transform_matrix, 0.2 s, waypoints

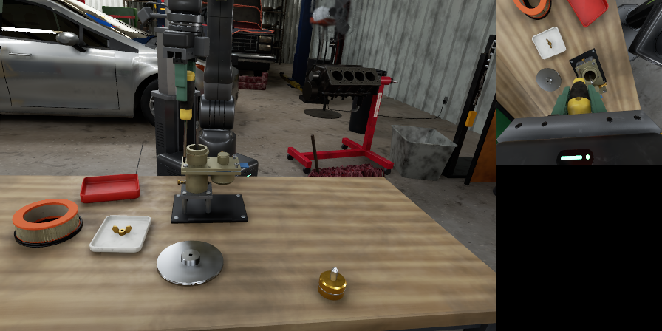R 318 -370 294, 0 0 -100, -46 89 0, 32. Base. Camera 863 -846 439, -56 73 -39, 77 63 7
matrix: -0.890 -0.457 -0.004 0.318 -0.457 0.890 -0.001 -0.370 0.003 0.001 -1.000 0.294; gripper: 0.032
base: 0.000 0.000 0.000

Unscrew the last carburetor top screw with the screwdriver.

matrix: -0.889 -0.457 -0.003 0.318 -0.457 0.889 -0.001 -0.370 0.003 0.000 -1.000 0.294; gripper: 0.022
